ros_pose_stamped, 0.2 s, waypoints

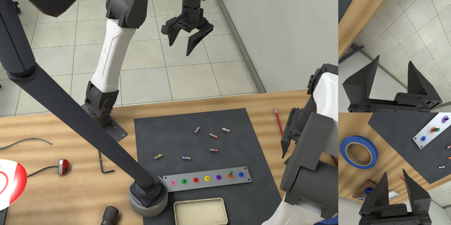R 307 -206 106, 8 4 -100, -35 94 1, 41. L 398 294 118, -3 -2 -100, -4 100 -2, 75. Camera -226 -295 780, 46 46 -76, 73 -69 2
right_pose: {position: {x: 0.3073, y: -0.2056, z: 0.1056}, orientation: {x: -0.179, y: 0.983, z: 0.012, w: 0.044}}
right_gripper: {position: 0.0409}
left_pose: {position: {x: 0.3978, y: 0.2942, z: 0.1176}, orientation: {x: 0.019, y: -1.000, z: 0.012, w: 0.017}}
left_gripper: {position: 0.0750}

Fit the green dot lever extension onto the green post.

right_pose: {position: {x: 0.2768, y: -0.1749, z: 0.1007}, orientation: {x: -0.240, y: 0.969, z: 0.018, w: 0.053}}
right_gripper: {position: 0.0329}
